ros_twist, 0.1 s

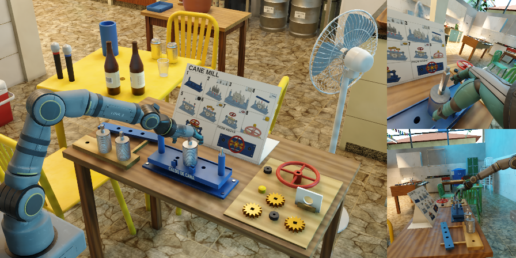R 596 -194 148, 44 20 -87, 51 -86 6, 77, tips 13 -6 105, 18 84 106, 4 83 106. Base. Camera -473 -908 985, 72 46 -52, 54 -84 0

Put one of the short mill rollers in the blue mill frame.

twist: {linear: {x: -0.143, y: 0.148, z: 0.064}, angular: {x: -0.31, y: 0.28, z: 0.51}}
gripper: {position: 0.078}
thumb: {thumb_x: 0.000, thumb_y: 0.000, thumb_z: 0.000}
index: {index_x: 0.000, index_y: 0.000, index_z: 0.000}
middle: {middle_x: 0.000, middle_y: 0.000, middle_z: 0.000}
cmd_vel: {linear: {x: 0.000, y: 0.000}, angular: {z: 0.00}}
